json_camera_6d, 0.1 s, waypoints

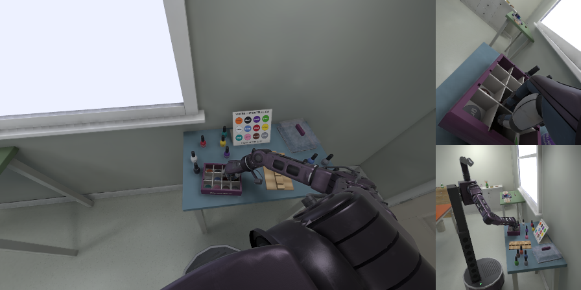R 56 148 746, -7 60 80, -99 -14 2, 6, tips 12 28 105, 18 45 106, 5 48 105, -9 35 47, -18 35 42. Base. Camera 718, 0 -60 -80
{"arm": {"position": [0.056, 0.148, 0.746], "rotation": [-0.117, 0.788, -0.604, -0.991, -0.136, 0.015], "gripper": 0.006, "thumb": [0.012, 0.028, 0.105], "index": [0.018, 0.045, 0.106], "middle": [0.005, 0.048, 0.105], "ring": [-0.009, 0.035, 0.047], "little": [-0.018, 0.035, 0.042]}, "base": [0.000, 0.000, 0.000]}

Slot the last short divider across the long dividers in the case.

{"arm": {"position": [0.057, 0.148, 0.745], "rotation": [-0.117, 0.788, -0.605, -0.991, -0.136, 0.015], "gripper": 0.017, "thumb": [0.012, 0.025, 0.104], "index": [0.019, 0.056, 0.105], "middle": [0.005, 0.053, 0.105], "ring": [-0.009, 0.034, 0.052], "little": [-0.018, 0.033, 0.045]}, "base": [0.000, 0.000, 0.000]}
